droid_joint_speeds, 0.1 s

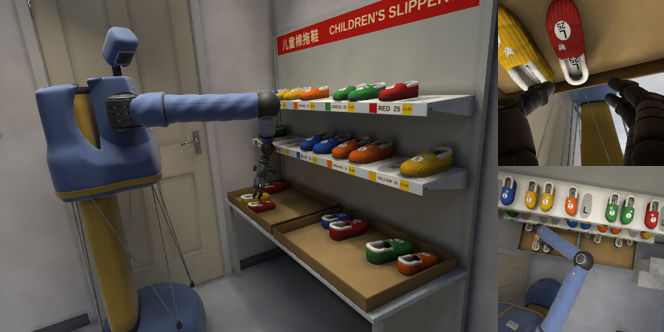R joints 89 14 -113 90 -69 18 -93, 668 41 131, -34 5 -94, -21 -98 2, 88, tips 0 -56 176, 15 54 178, -15 54 178. Torso joints 667. Base. Camera 171 -1548 729, 27 93 -26, 95 -31 -9

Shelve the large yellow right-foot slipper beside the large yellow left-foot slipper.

[0.00, -0.52, -0.13, -0.30, -0.03, -0.01, -0.53, 0.42, 0.000, 0.000, 0.000, 0.000, 0.000, 0.000, 0.000, 0.000, 0.000, 0.000, 0.000, 0.000, 0.00]
